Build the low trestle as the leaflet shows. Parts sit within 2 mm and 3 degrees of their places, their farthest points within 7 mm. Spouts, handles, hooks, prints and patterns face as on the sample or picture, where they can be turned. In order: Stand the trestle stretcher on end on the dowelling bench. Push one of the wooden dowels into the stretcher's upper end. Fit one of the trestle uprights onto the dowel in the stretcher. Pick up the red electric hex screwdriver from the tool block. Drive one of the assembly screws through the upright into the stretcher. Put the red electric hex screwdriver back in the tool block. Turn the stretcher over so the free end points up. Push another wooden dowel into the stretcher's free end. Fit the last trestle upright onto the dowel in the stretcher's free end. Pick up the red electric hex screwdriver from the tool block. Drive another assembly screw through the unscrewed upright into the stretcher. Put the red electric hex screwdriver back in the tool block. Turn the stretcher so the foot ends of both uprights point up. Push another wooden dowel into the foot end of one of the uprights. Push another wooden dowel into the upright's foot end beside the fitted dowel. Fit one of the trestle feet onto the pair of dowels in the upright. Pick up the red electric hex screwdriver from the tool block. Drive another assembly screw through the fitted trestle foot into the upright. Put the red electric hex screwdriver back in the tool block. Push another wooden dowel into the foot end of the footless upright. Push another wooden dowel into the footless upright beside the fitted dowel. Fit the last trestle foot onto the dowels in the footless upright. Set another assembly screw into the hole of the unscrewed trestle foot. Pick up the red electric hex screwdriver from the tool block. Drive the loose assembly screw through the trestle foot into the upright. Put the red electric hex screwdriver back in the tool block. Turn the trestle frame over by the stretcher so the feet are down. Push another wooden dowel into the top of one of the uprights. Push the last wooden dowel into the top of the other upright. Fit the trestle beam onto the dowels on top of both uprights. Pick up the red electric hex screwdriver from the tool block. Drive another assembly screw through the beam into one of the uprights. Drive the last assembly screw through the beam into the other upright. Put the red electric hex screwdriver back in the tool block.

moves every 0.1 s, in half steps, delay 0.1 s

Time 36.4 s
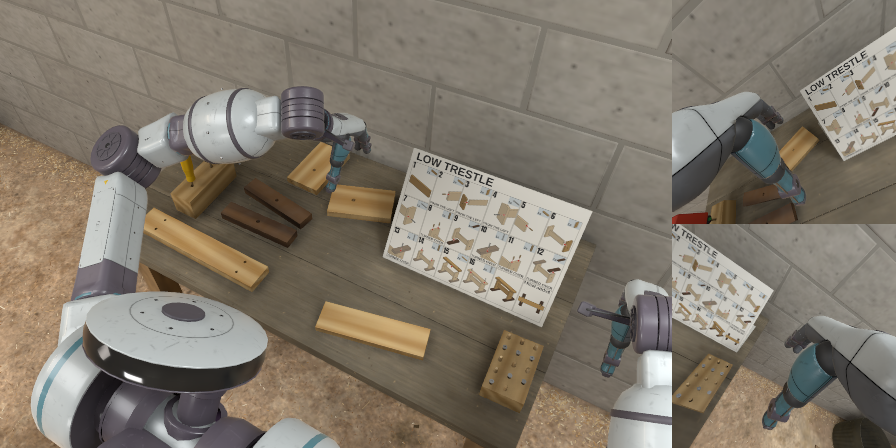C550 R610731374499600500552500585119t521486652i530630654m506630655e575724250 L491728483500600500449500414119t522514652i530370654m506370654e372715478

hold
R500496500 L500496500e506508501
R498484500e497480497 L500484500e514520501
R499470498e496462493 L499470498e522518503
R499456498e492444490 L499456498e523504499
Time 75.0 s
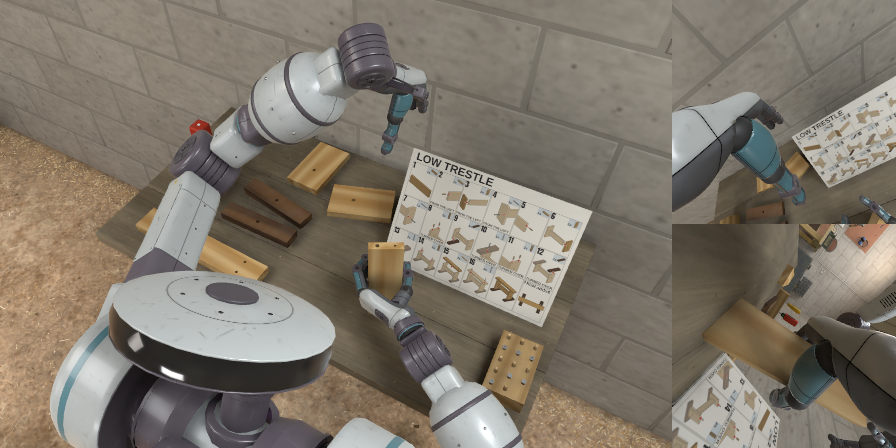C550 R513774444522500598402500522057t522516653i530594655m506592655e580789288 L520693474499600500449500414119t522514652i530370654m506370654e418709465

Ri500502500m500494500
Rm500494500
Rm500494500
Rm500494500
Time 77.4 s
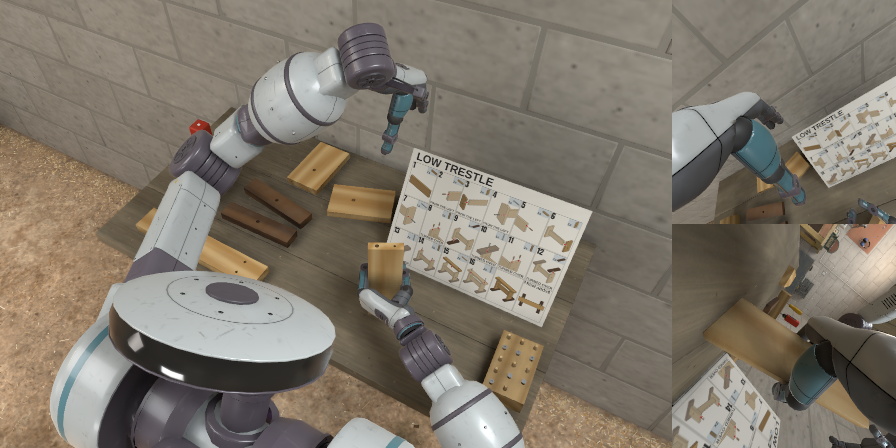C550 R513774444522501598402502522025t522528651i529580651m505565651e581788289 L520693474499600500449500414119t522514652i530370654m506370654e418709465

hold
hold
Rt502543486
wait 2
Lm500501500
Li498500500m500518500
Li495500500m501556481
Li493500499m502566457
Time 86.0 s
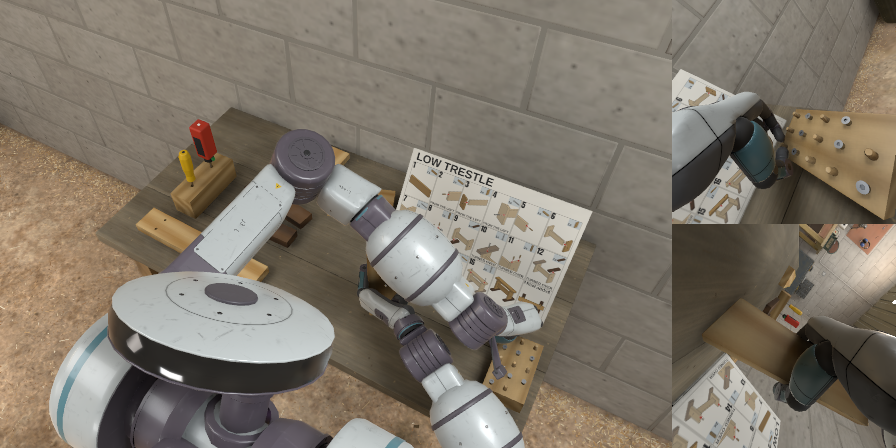C550 R512774444522501598402502522024t521528650i530580651m507567651e581788289 L579793411497596527408508461003t524458632i527425635m508446593e470695447

hold
L499504498i499500501
L497502495i500501501
L499500496t500496501i500504501
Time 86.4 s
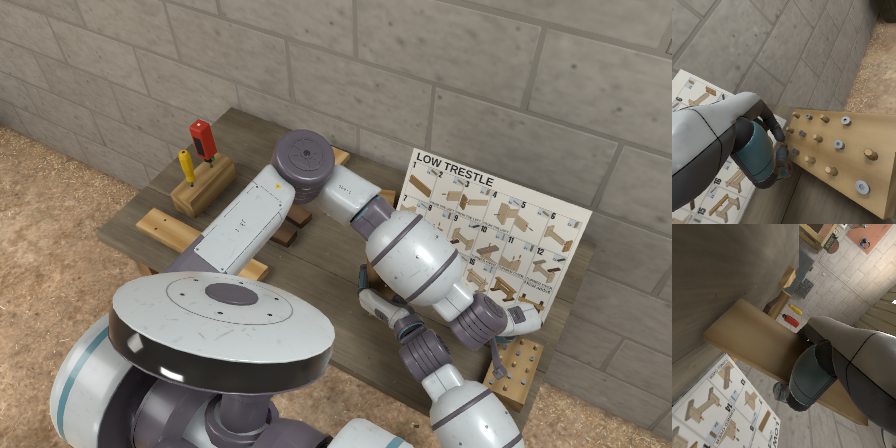C550 R513774444522501598402502522024t521528650i530580651m507567651e581789289 L578793411497596527408508461003t524458633i527425635m508446593e470695447

Li500505500
Lt500496500i501505500
Rt506543486i500485497 Lt500496500i501505500
Lt500501499i500501499
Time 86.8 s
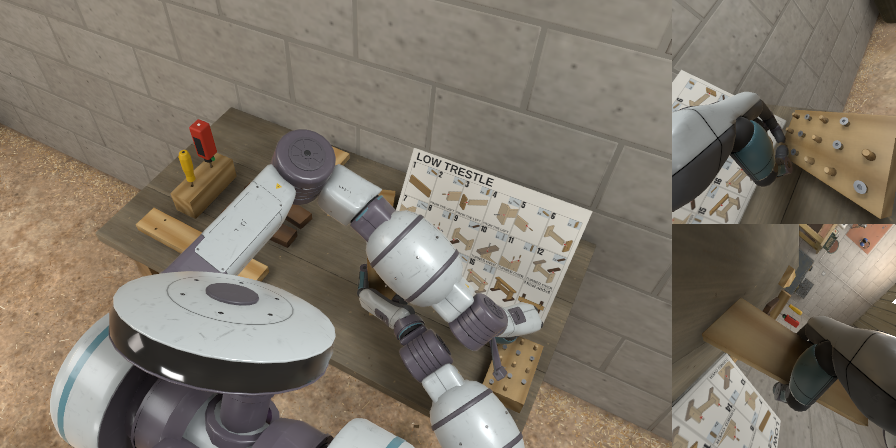C550 R513774444522501598402502522025t522528650i530580651m507567651e581789289 L579793410497596527408509461000t524454634i527429636m508446593e470695447

L498504500t500499498i500503498m500500498
Lt501497497i501504497m500501496
Lt501496498i501505498
Lt501496499m500500496
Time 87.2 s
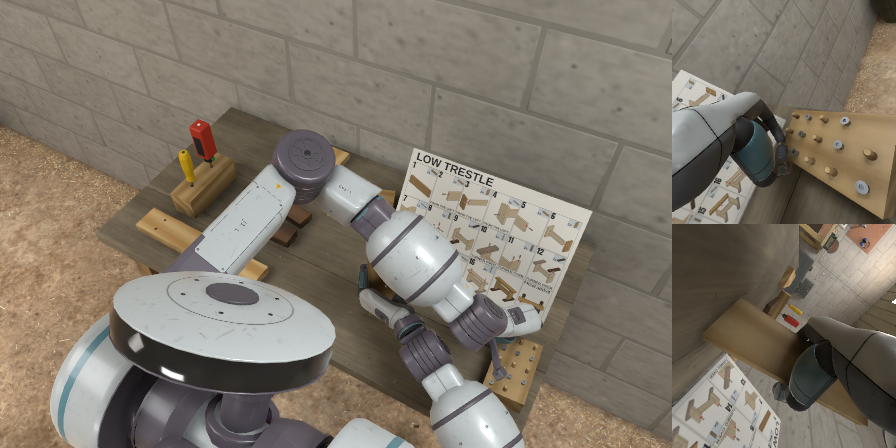C550 R513774444522501598402502522025t522528650i530581651m507567651e581789289 L578793410497596527408508461000t524454632i528430634m509446589e470695447

Lt501497500i500502500m500500496
Lt501498500m500500496
Li500501500m500500496
L500500500i500502499m500500497
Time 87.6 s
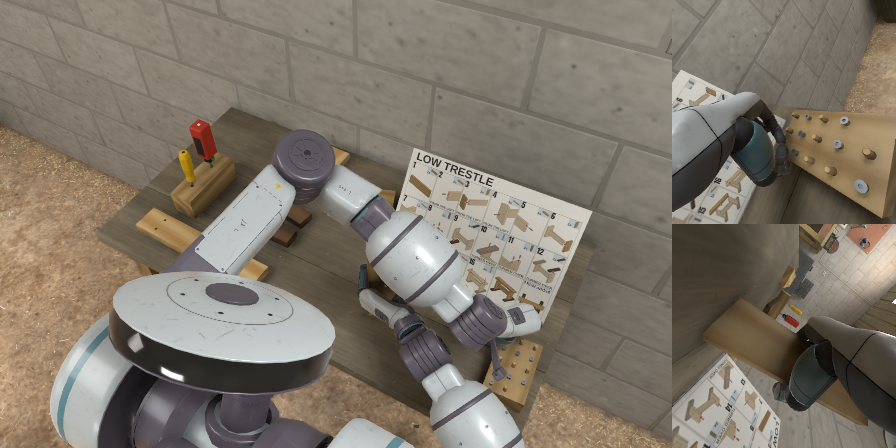C550 R513774444522501598402502522025t522528650i530581651m507567651e581789289 L578793410497596527408508461000t524454633i527430635m509446584e470695447

L500490500m500499497
L501478502
L500472502t500498499i500501500m500499500e496478501
L500474500m500500502e496476501
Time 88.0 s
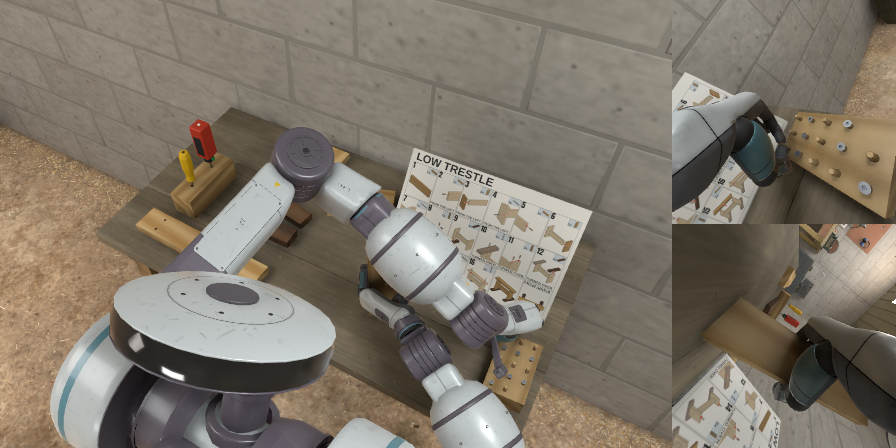C550 R513774444522501598402502522025t522528650i530581651m507567651e581789289 L578789410497596527408508461000t524454633i527430635m509445582e469693448

L500484500e498486500
Lm500500502
hold
hold
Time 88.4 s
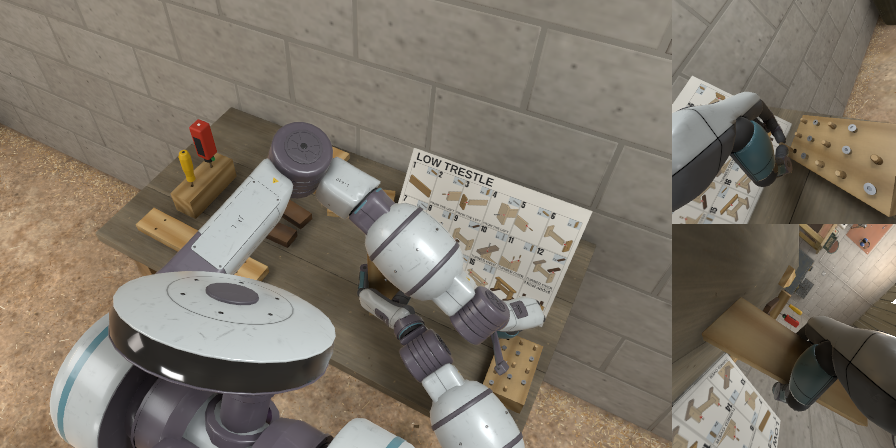C550 R513774444522501598402502522025t522528650i530581651m507567651e581788289 L578787410497596527408508461000t524454633i527430636m509445584e469691447

L498480501
L491458504
L472438514e464452514
Re496502499 L451430525500502500500e441442523
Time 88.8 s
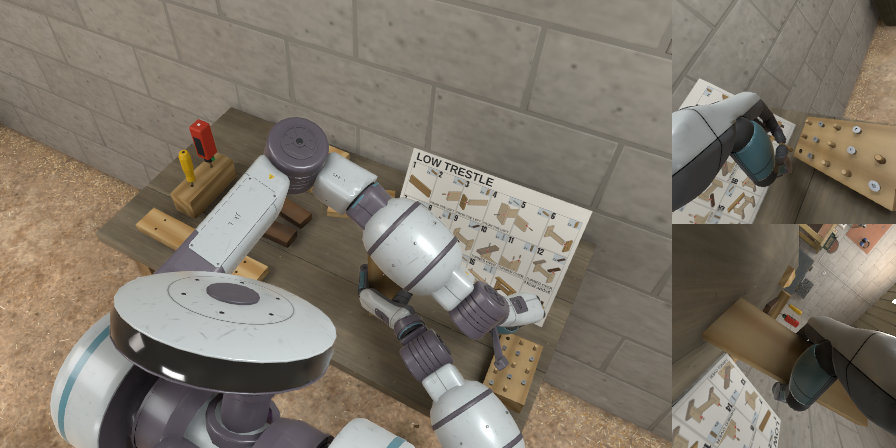C550 R513774444522501598402502522025t523528650i530581651m507567651e581788288 L574777412498596528408509461000t524454633i527430636m509445584e465686449

L437424530500504500500e423444529
L431428531498504501500e415446527
L434420534i500503499e412440522
R500502500500502500500 L433424531500504502500e411444518
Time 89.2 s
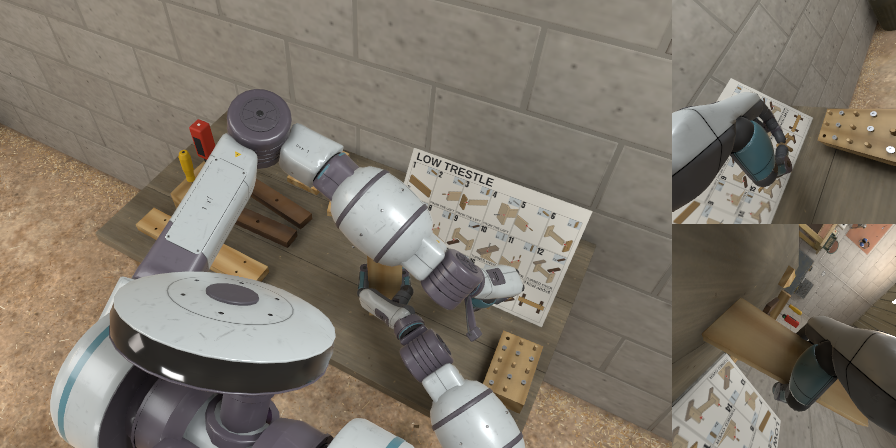C550 R513774444522502598402502522025t522528650i530581651m507566651e581789289 L560761419499596527407509464000t524454633i527430636m509445584e447673455

L433422531t501497499i501503498m500500499e408448515
L431424531500502502500i501503498m500500498e407452511
L432424533500504502500e404454506
L432424533m500500498e401454501
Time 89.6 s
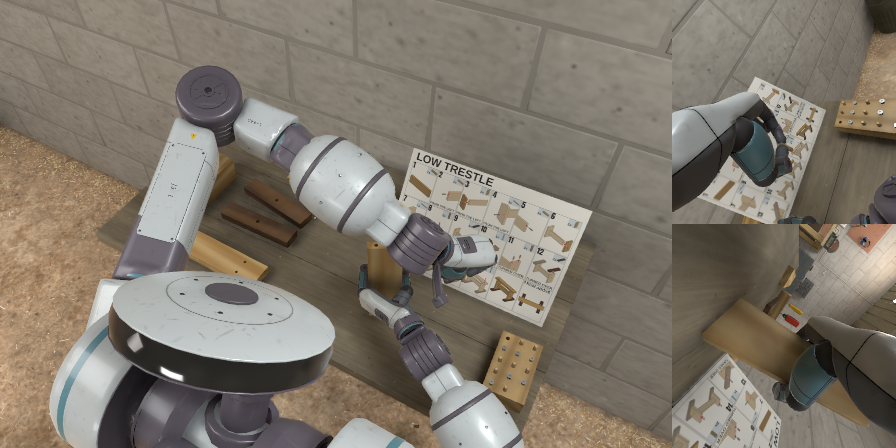C550 R513774444522502598402502522025t522528650i530581651m507566651e580788288 L547746425499596528406509466000t524454633i528431635m509445583e426663457

L432424533500502502500e400460499
L430426533500504502500e396468496
L426436536e393476493
L418454540500502500500e384490493
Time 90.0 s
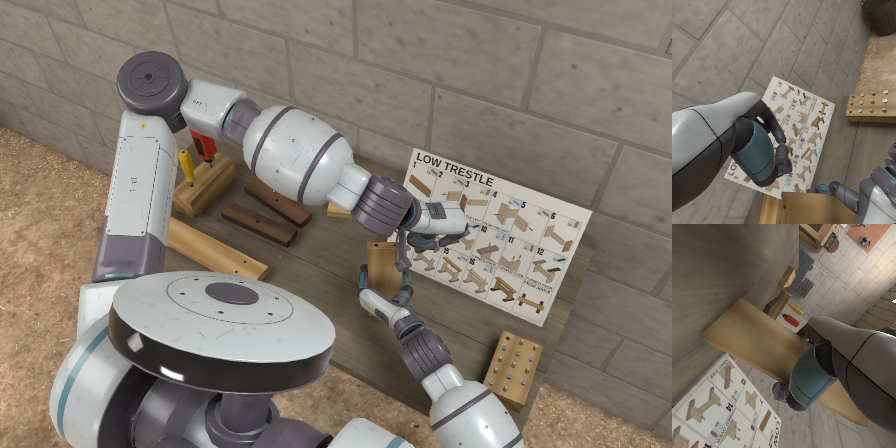C550 R513774444522502598402502522025t522528650i530581651m507566651e580789289 L529729433500596527405509469000t524454633i528431635m509445581e404656456

L414474543500504500500e384508493
L416494540e393518493
L444514528
L474526512500500502500t500497499
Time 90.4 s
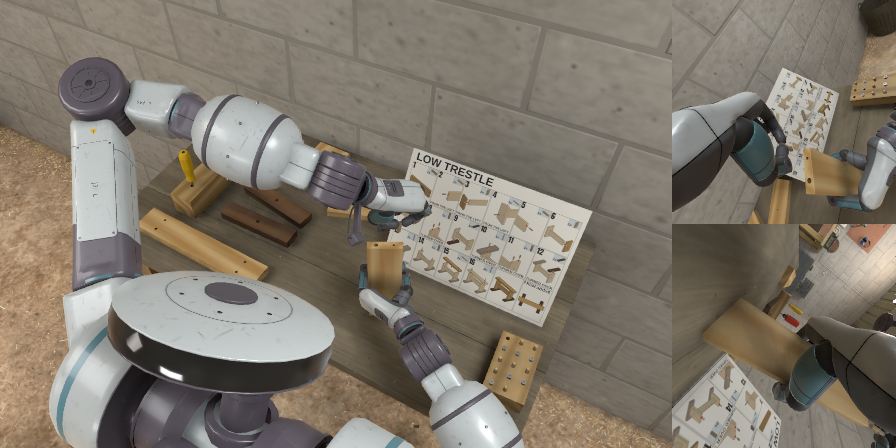C550 R512774444522502598402502522025t522528650i530581651m507567651e581789289 L514728439501596528405509471000t524454633i528431635m509445581e382659455

L497520503i500502499
L502508500500500502500t500498499m500500501
Lm500500502
Rt504543485m500492498 Lm500500503
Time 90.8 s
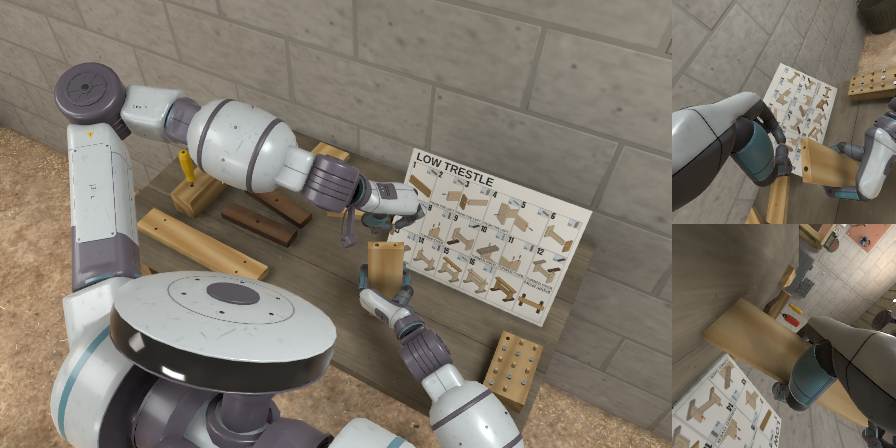C550 R513774444522502597403501522025t523528650i530581651m507566651e580789288 L514731440500596527405508471000t524454633i527430635m509445582e381661456

Lt501497499
Lt501495498i501504498m500500499
Rm500490496 Lm500500497
Li501505498m500500496
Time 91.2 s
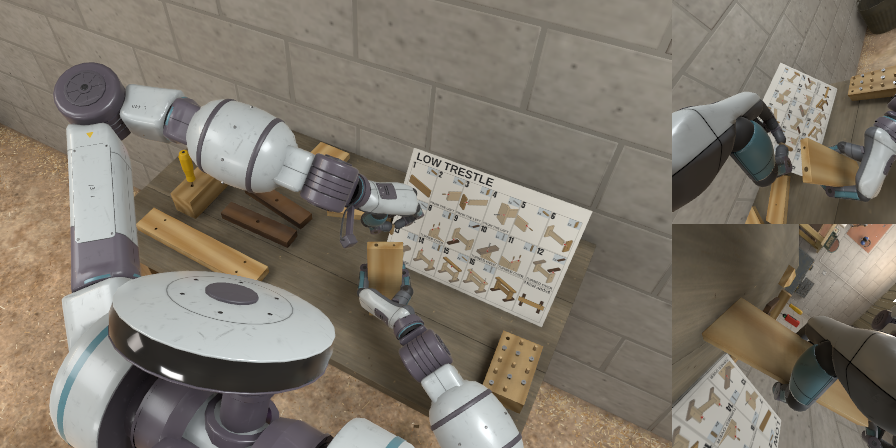C550 R513774444522502597403501522025t522529650i530581651m506567652e580789288 L514731440500596527405508471000t524454633i528430635m509445583e381660456

hold
Lm500499498
hold
hold
L483504494499500498500
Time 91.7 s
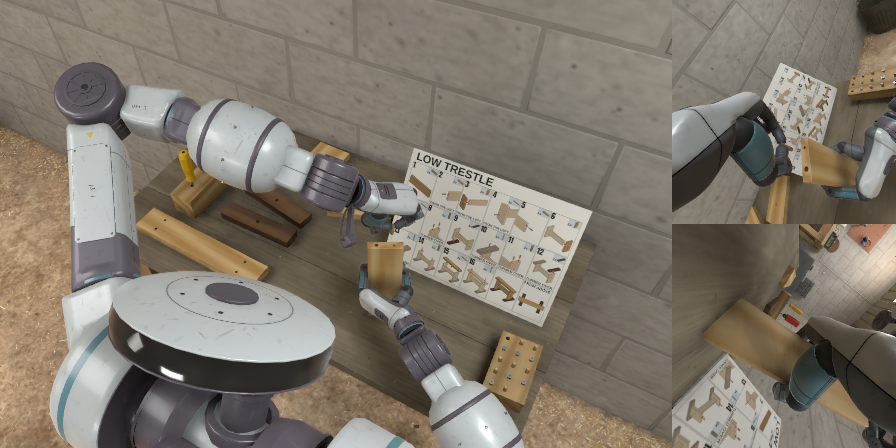C550 R513774444522502597403502522025t522528650i530581651m506567652e580789288 L514731440500596527405508471000t524454633i528431635m509444579e381660456

L466510488496500493500
L458514486496500491500
L462516489496500493500
L479518495e474514496
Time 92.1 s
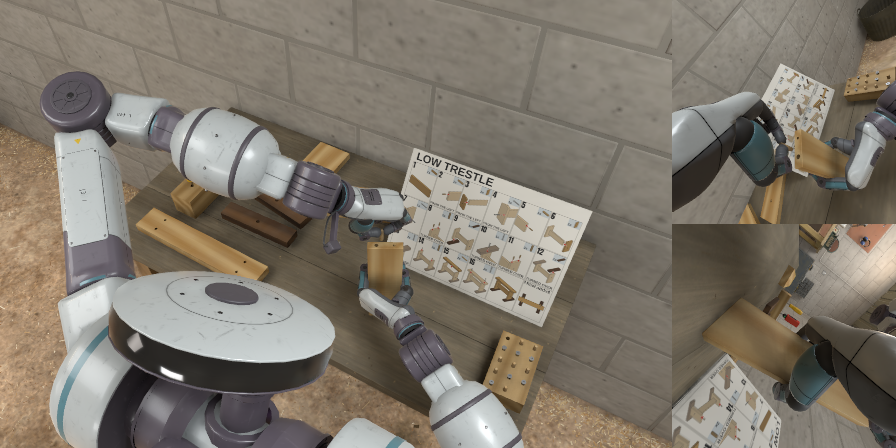C550 R512774444522502597403502522025t522528650i530581651m506567652e580789288 L506733437505597525405513471000t524454633i528431635m509444579e371666455

L496518499
L502512500
hold
hold
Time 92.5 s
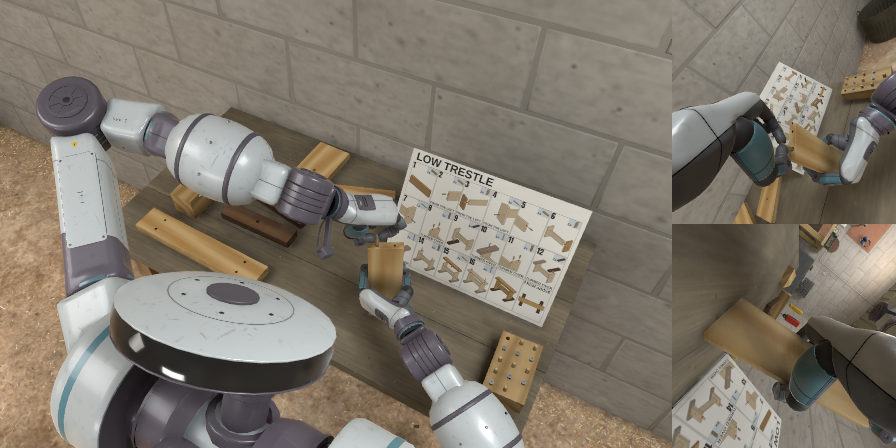C550 R513774444522502597403501522025t522528650i530581651m506567652e580789288 L506736437505597524405513470000t524454633i528431635m509444579e370667455

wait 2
Rt503542485
hold
L500504500
L500506500
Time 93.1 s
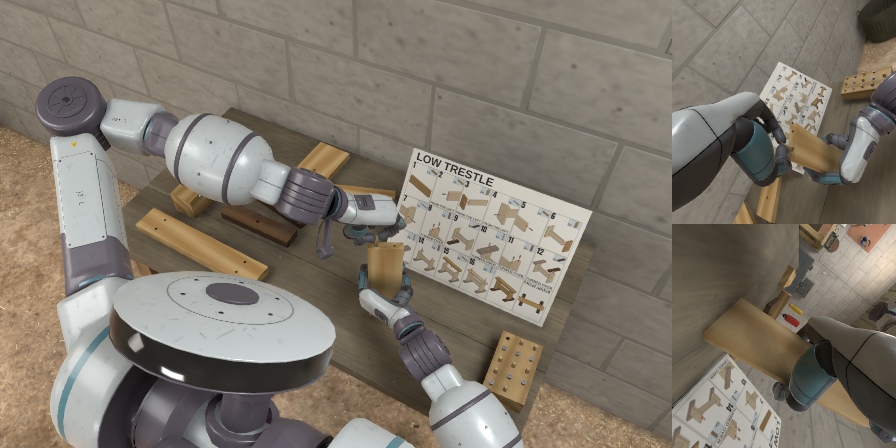C550 R513774444522502597403501522024t522529649i530581651m506567652e580789288 L505736437505597524405513470000t524454633i528431635m509444579e370667455

hold
Lt501495498m500500499
R500500500 Lt502494497i501506497
Lt502493497i501507497
Lt502492496i501508496
Lt501493497i501506497
Lt501491496i501508496
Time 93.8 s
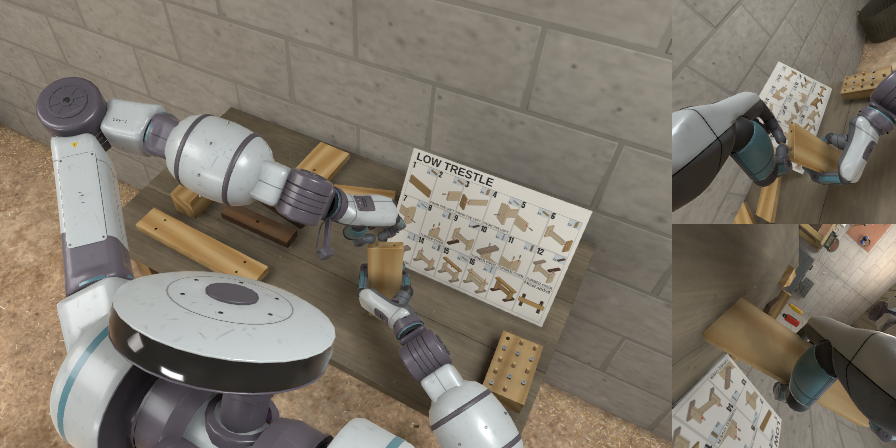C550 R513774444522502597403501522024t522529649i530581651m506567652e580789289 L505737437505597524405513470000t524454633i527431635m509444579e370667455

L500506500t502490495
Li502509495
hold
L501504502
hold
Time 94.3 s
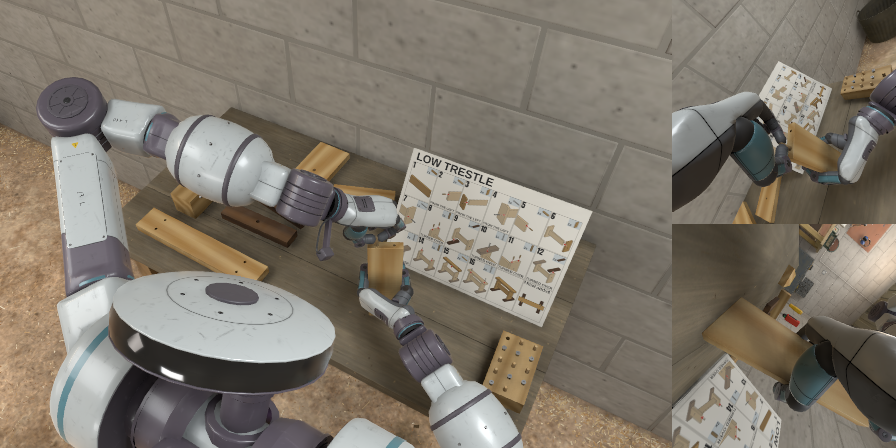C550 R513774444522502597403501522024t522529649i530581651m506567652e580789288 L506737437505597524405513470000t524454632i528431634m509444578e371668455

hold
L500504500
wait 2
L500506500
hold
L500506502
hold
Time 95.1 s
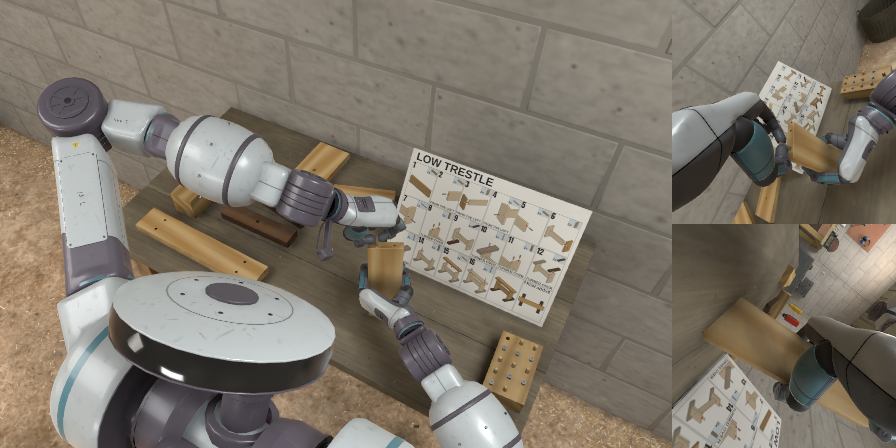C550 R513774444522502597403501522024t522529649i530581651m506567652e580789288 L505737437505597524405513470000t524453632i528431634m509444578e371668455

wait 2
Rt503542487m501490496 L502502500t501495498i501505498
L502500500t499500500i500501500
Lt500501500i500499500
hold
Lt501501500i500499500
L500498500i500499500
L500484500t500505500i499494500m500500501
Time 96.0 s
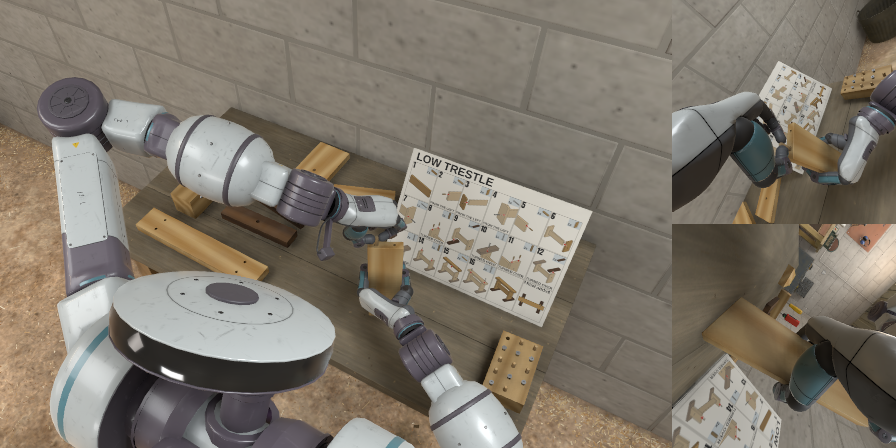C550 R513774444522502597403501522025t522528650i530580651m506566652e580789288 L506737437505597524405512470000t524456633i528430635m509444578e371668455

L500472500t500507500i499492500m500501506
L503478503494500501500t500505500i499494500m500500507
L507490504487500503500t500502500m500500507e503488497
L511498505485500503500m500500507
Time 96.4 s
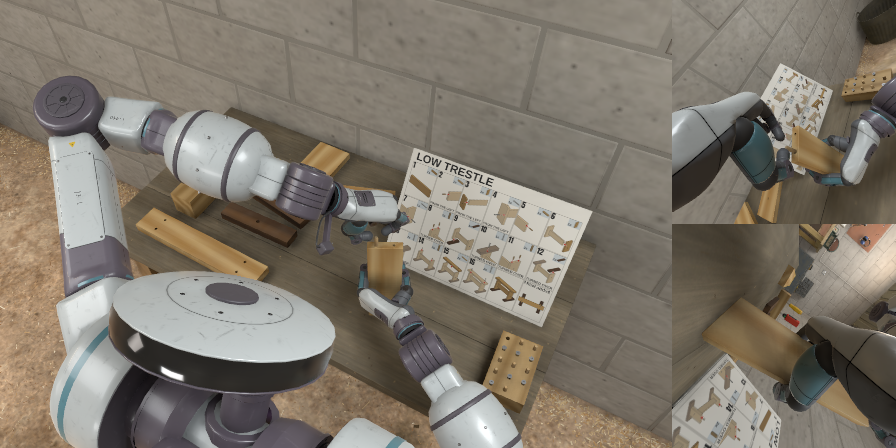C550 R513774444522502597403501522025t521528650i530580651m506566652e580789288 L506733437505598521405511470008t524462633i527422635m509445585e370666454

L512500503485500503500m500501506
L509502504485500505500m500501505
L509500504485500503500
L509500504485500503500
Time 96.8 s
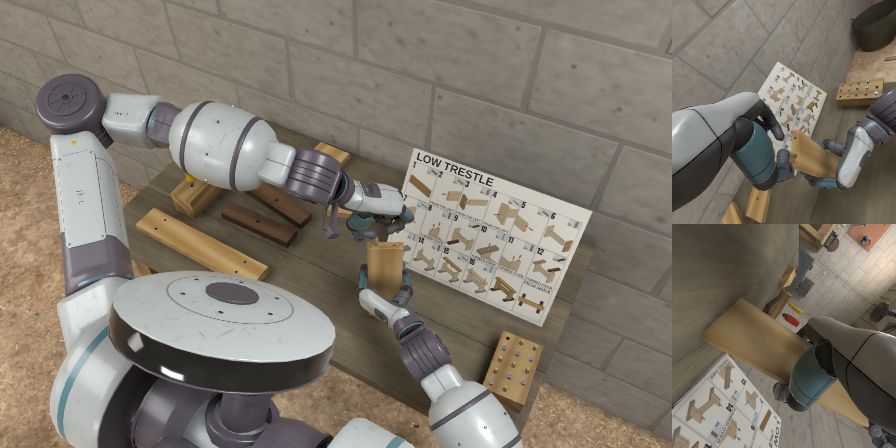C550 R513774444523502597403501523025t521528650i530580651m506566652e580789288 L508733437502600510405505469007t524462633i527422635m509446592e372666455

L509502504487500503500
L508506502489500502500
L506512501493500502500
L502516500
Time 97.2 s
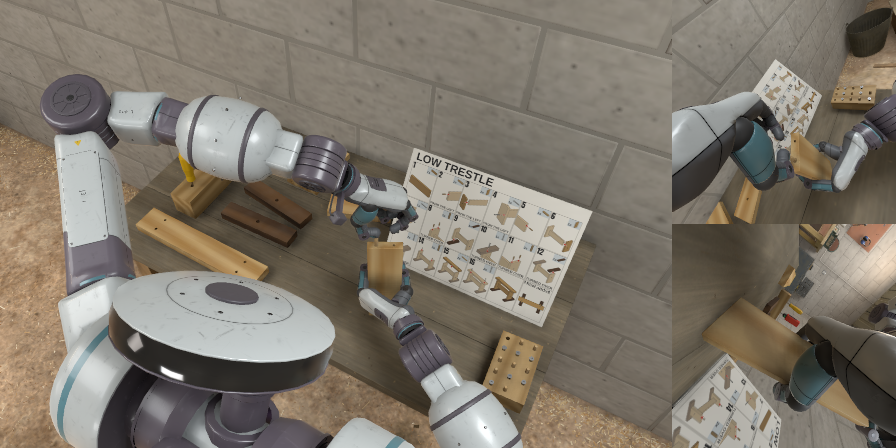C550 R513774444523502597403501523025t522528650i530580651m506566652e580789288 L510734437500600501405501469007t524462633i527422635m509446593e373667456

L500518500e501504502
L500522500t500500502e500502502
L500526502
L500528502
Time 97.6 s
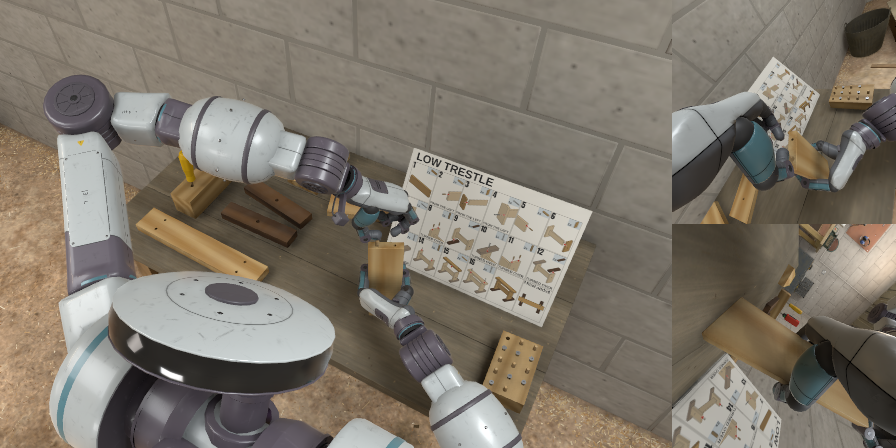C550 R513774444522502597403501522025t522528650i530580651m506566652e580789288 L510736437500600500405500469006t524460631i527422635m509446593e374667456

L500532502t500502504
L500536502
L500538502t500504505
L500540502t500504506
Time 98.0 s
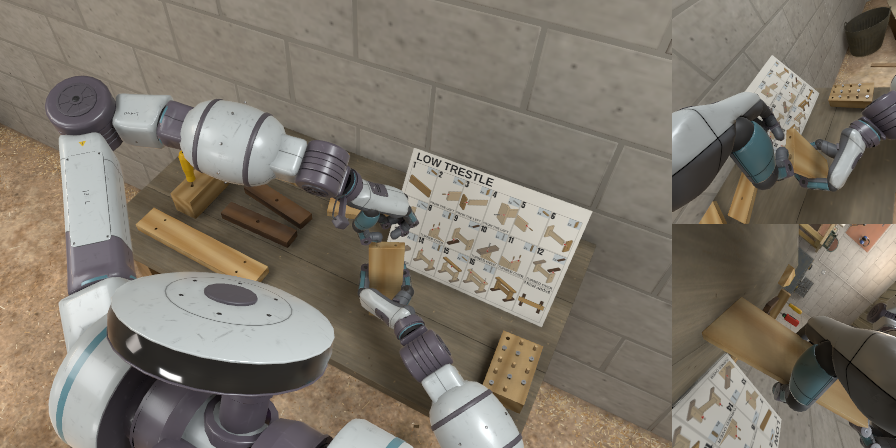C550 R513774444522502597403501522025t522528650i530580651m506566651e580789288 L510738437499600500405499469004t524459630i527422635m509446593e375668457

L500542502t500505507
L499540504t500506507
Lt500506508
Lt500507509
Lt501508509
Lt501509510
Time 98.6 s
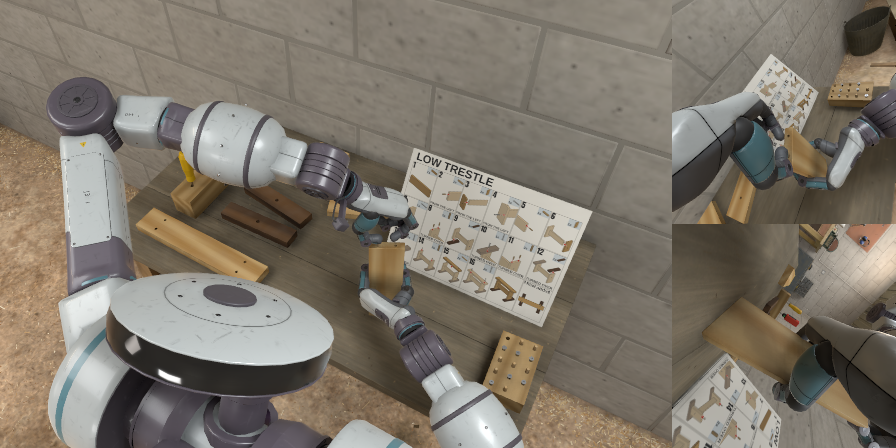C550 R513774444522501597403501522025t522528650i530580651m506566651e580789288 L510739437499600500405499469004t524459630i527422635m509446593e375669457

hold
L501538504t501510510
L501526504t500510510
L499510506t500510510e494502499
L499490506t500510509e491492496
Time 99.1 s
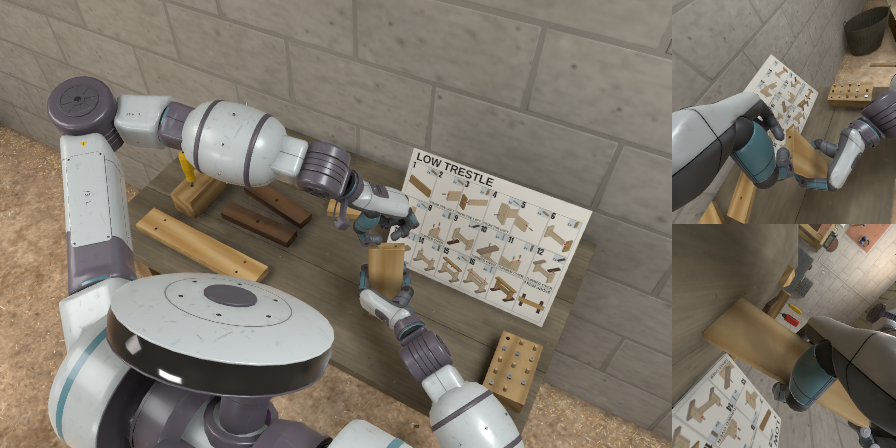C550 R513774444522501597402501522024t522528650i530580651m506566651e580789288 L510738437499600500405499469006t525461635i527422635m509446593e375668457

L497474503e489488493
L498466501t499506502e489488493
L498468500t499497496e491488494
L500480500t500493493
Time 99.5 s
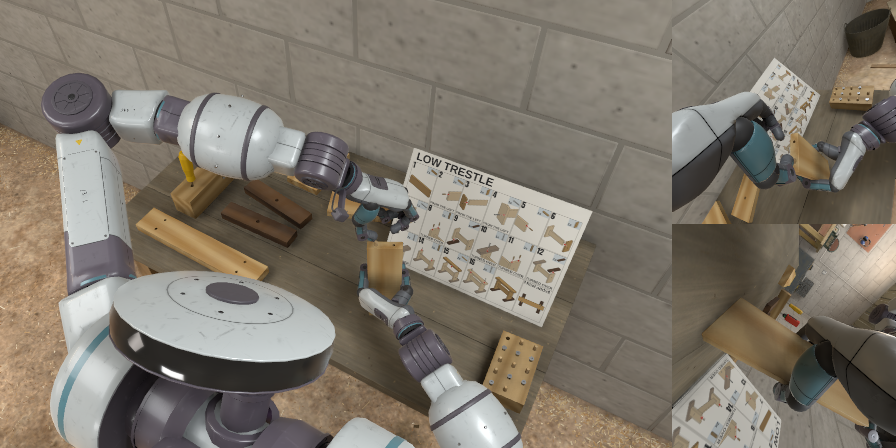C550 R513774444522502597403501522025t521528650i530580651m506566652e580789289 L510731437500600500405500469012t524467638i527422635m509446593e373665455

Lt500493494
hold
hold
Li499500501
Lt500503504i499495507m500500505
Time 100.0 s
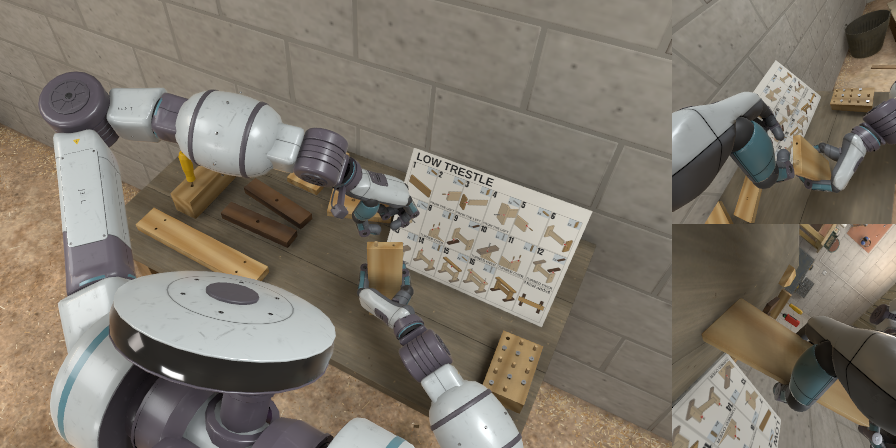C550 R513774444522501597403502522025t521528650i530580651m506566652e580789289 L510731437500600500405500469007t524461633i526422635m509446593e373665455

Lt500518516i499479518m499498525
Lt501537520i500461518m497473550
Lt501542513i503461510m497433553
Lt499532503i505472500m499436533
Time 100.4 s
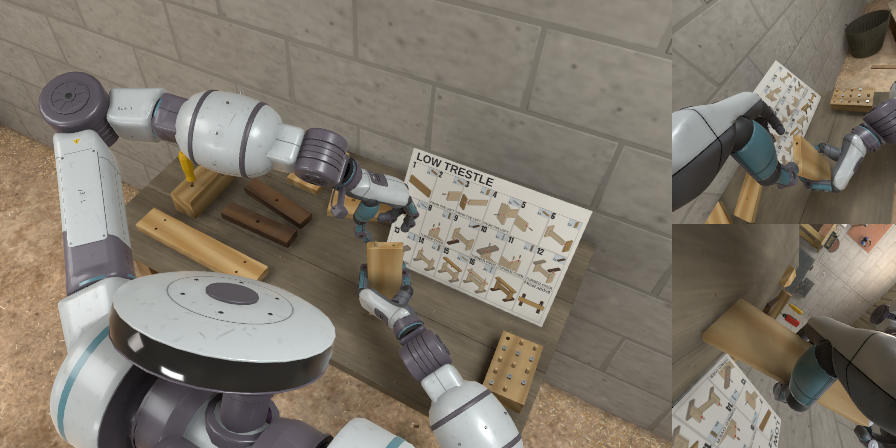C550 R513774444522501597403502522025t521528650i530580651m506566652e580789288 L510731437500600500405500469075t525496654i526383656m506418645e373665455

Lt497516498m500454509
Lt497507498m500480500
hold
hold
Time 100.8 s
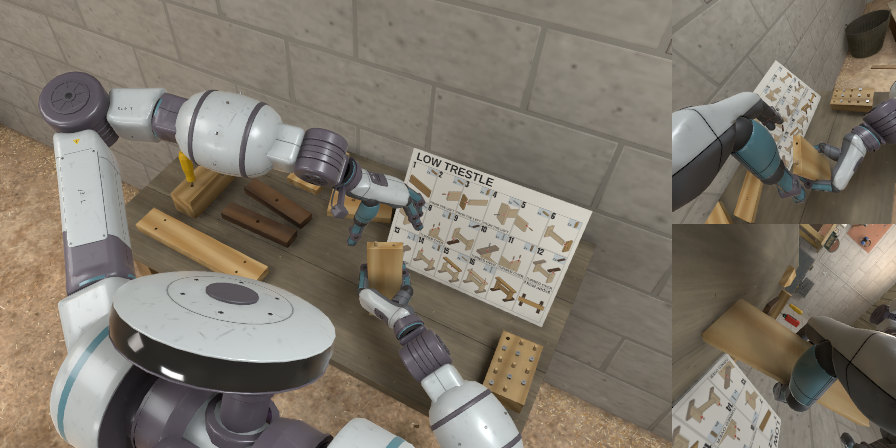C550 R513774444522502597403502522025t521528650i530580651m506566652e580789288 L510731437500600500405500469119t522513652i530371654m506371655e373665455

hold
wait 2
L494506517500502500500t500499500i500501500m500501500
L487514538502508500500
L479524561506512499500i500499500
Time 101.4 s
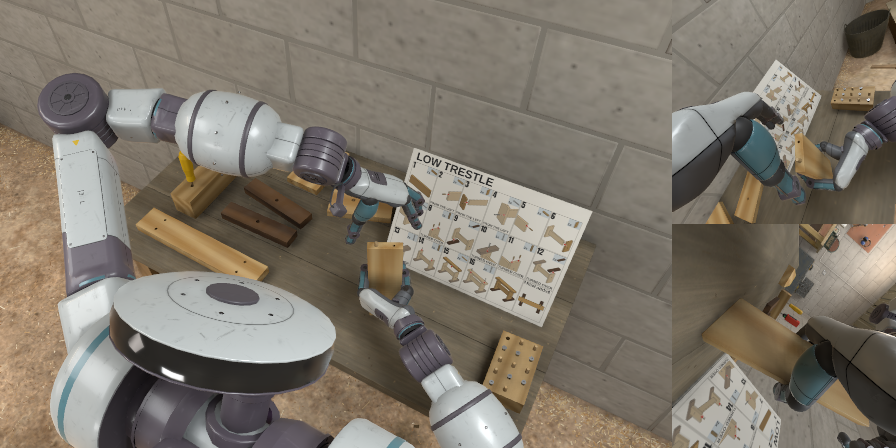C550 R513774444522502597403502522025t521528650i530580651m506566652e580789288 L509732441499600501404500472119t522513652i530375655m506371655e371667455

L473530578508516500500e462532497
L469534587508518500500e462532495
L468534591508520500500e464534495
L468534591508520500500
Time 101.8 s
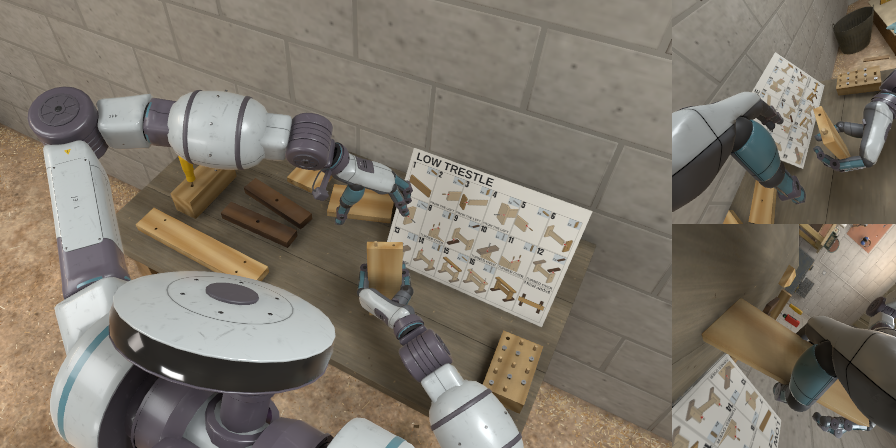C550 R513774444522502597403502522025t521528650i530580651m506566652e580789289 L502739459500600507401501485119t522512652i530371654m506371655e363674454

L468534591508520500500
L468536591510520502500
L468536591510518502500e487530501
L467534593510518500500e486524499
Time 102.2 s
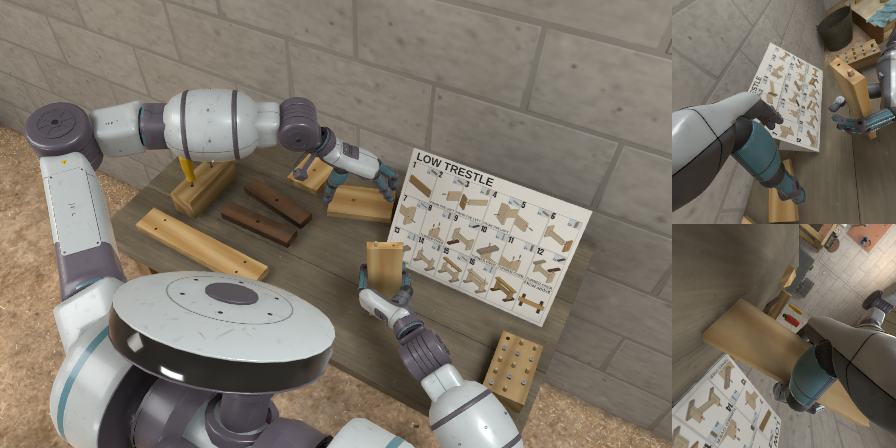C550 R513774444522502597403502522025t521528650i530580651m506566652e580789288 L495747479501599513400501500119t522512652i530371654m506371655e358682454

L468534591511520498500
L466538591508520500500
L467534593508520500500
L467536593508520500500e503530505
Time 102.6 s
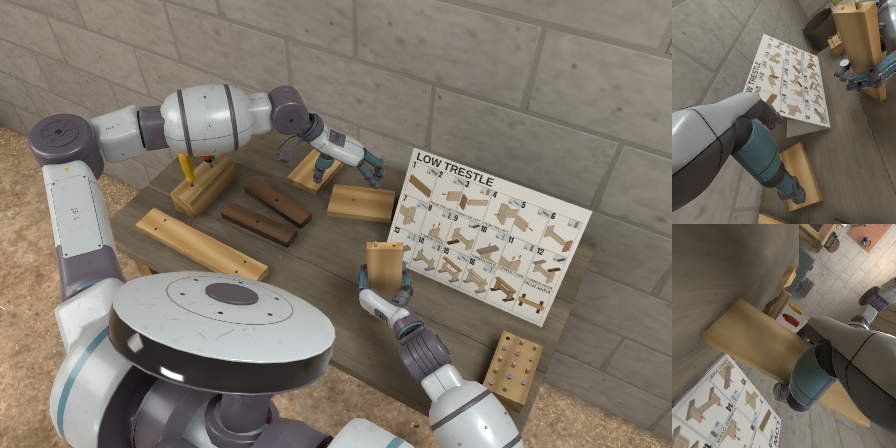C550 R513774444522502597403502522025t521528650i530580651m506566652e580789288 L487755502505598519402501517119t522512652i530371654m506371655e357690455

L468536591511518498500e507530506
L468534591511518498500e511528507
L466536591509520498500e520532511
L468534591509520498500e526532512
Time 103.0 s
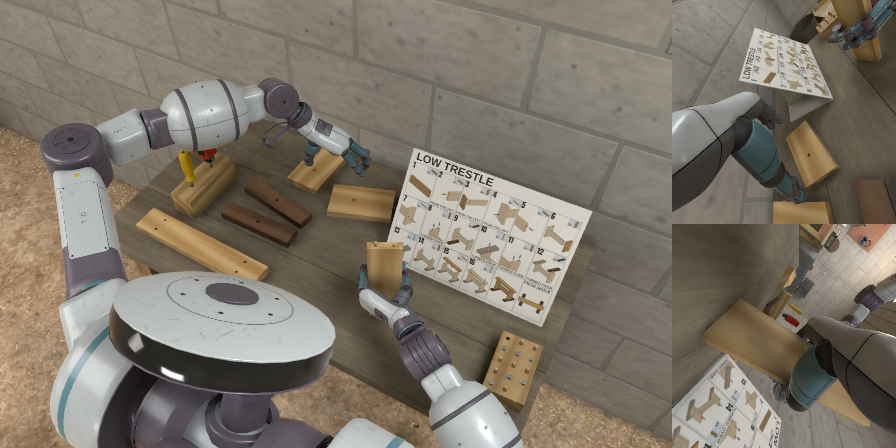C550 R513774444522502597403502522025t521528650i530580651m506566652e580789289 L480763522510597524405502532119t522512652i530371654m506371655e360697457

L468536591511520498500e532532514
L467536593511518498500e534532512
L466538591509518498500e544534515
L466536591509520498500e555534517
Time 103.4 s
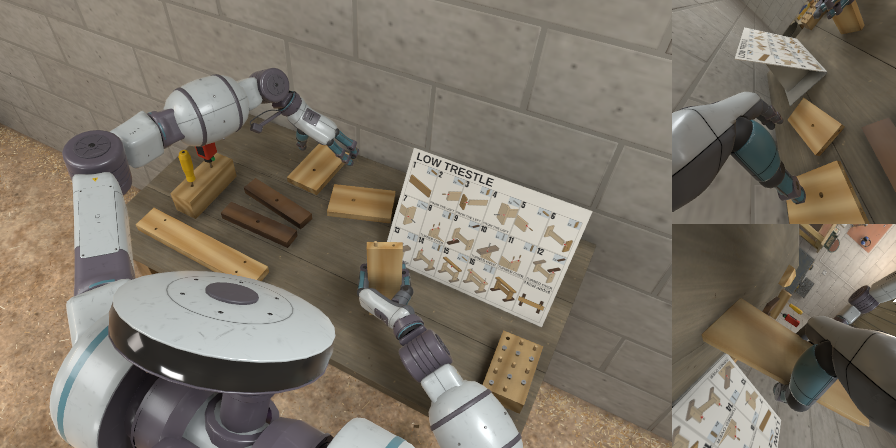C550 R513774444523502597403502522025t521528650i530580651m506566652e580789288 L473770540515595528410501544119t522512652i530371654m506371655e369704460

L470536590509518496500e564532517
L474552574509514498500
Rt505543486 L481558555508510500500
L491554529506506501500
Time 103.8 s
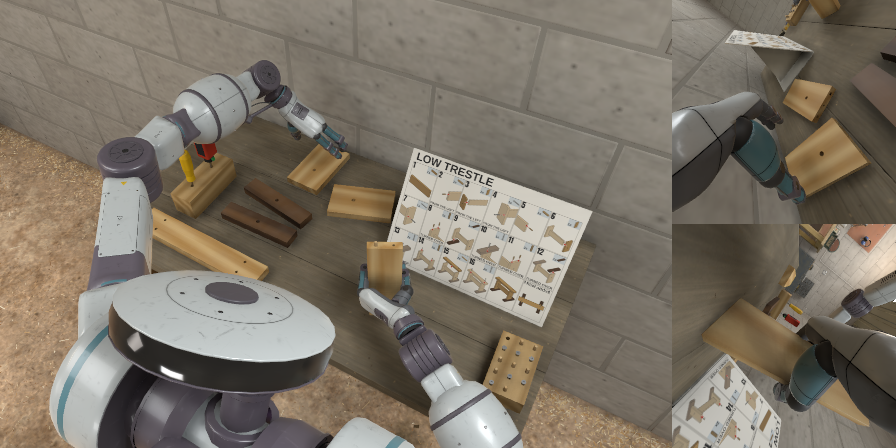C550 R513774445522502597403502522024t521528650i530580651m506566652e580789288 L468781557521593530416501555119t522512652i530371654m506371655e382713463

L498542510
L500522502
hold
hold
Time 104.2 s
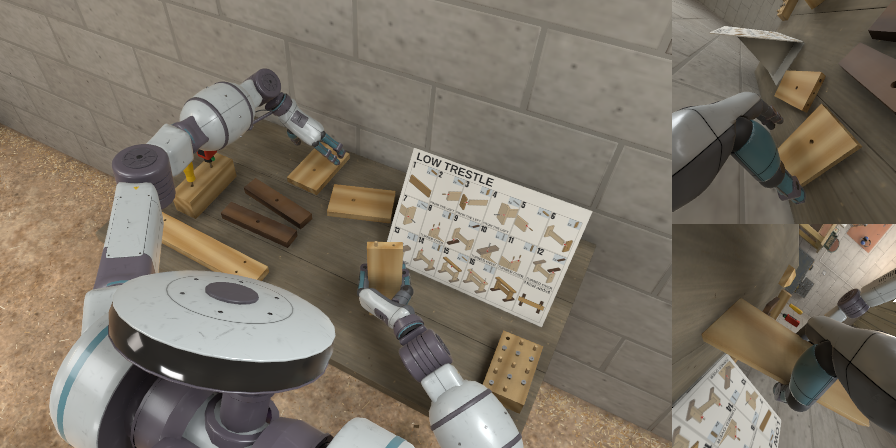C550 R513774444522502597403502522024t521528650i530580651m506566652e580789288 L467785558521593531417500555119t522512652i530371654m506371655e384716463

hold
hold
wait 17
L500516492
L499532485e486508497
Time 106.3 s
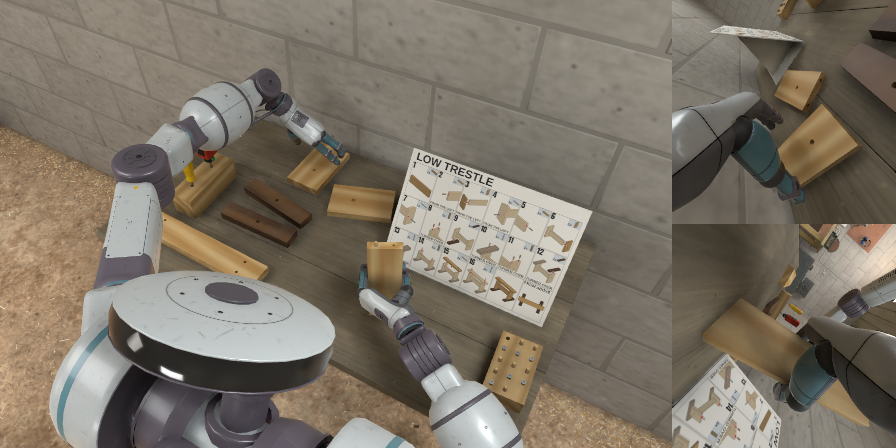C550 R513774444522502597403502522024t521528650i530580651m506566652e580789288 L468786558521593532416500555119t522512652i530371654m506371655e384716463

L497546487e492512498
L498548493
L499546496
L500536500
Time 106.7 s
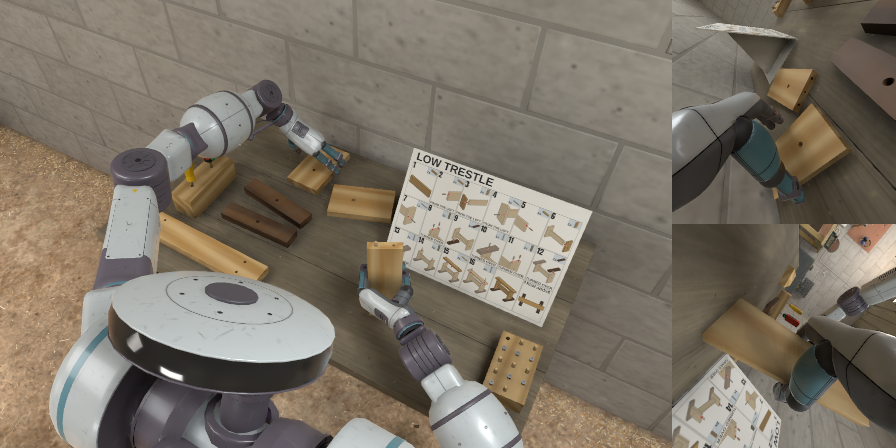C550 R513774444522502597403502522024t521528650i530580651m506566652e580789288 L467795555521593531417500555119t522512652i530371654m506371655e383720463

L500526500
L500518500
hold
L500502500
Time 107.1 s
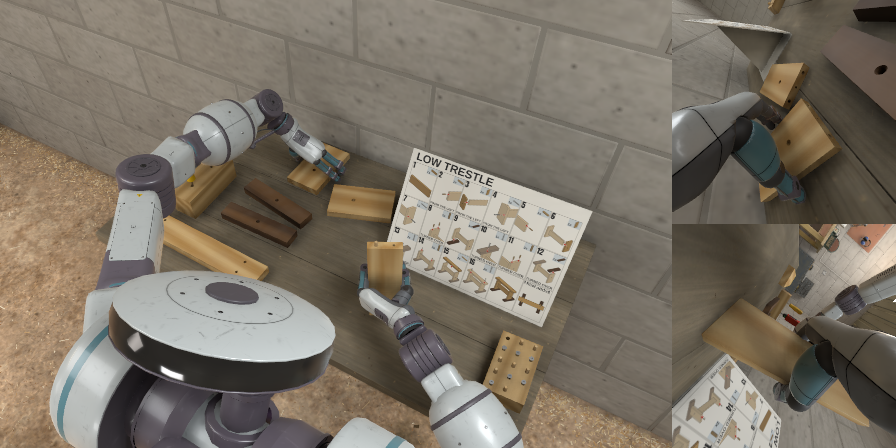C550 R513774444522502597403502522024t521528650i530580651m506566652e580789288 L467800555521593532416500555119t522512652i530371654m506371655e384722462

hold
Li500501500
hold
hold
hold
